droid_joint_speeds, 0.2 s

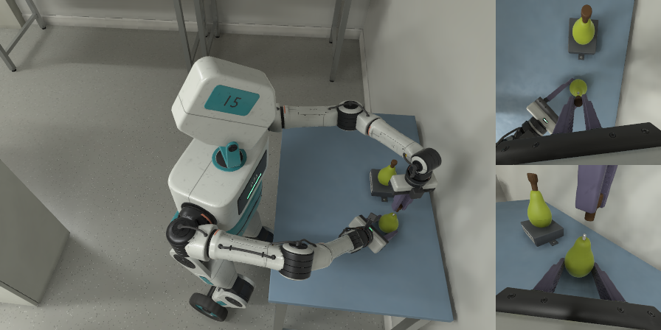R joints 96 -8 -136 68 -39 -6 -21, 584 207 23, 41 72 -56, 87 -49 0, 66. L joints 94 27 -78 61 -93 103 155, 588 214 163, 1 0 -100, 86 51 0, 19. Torso joints 305. Base. Camera 422 -556 1294, -27 51 -81, 90 43 -3

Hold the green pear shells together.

[0.00, 0.00, 0.00, 0.00, 0.00, 0.00, 0.00, 0.56, 0.00, 0.00, 0.00, 0.00, 0.00, 0.00, 0.00, 1.00, 0.000, 0.000, 0.000, 0.00]
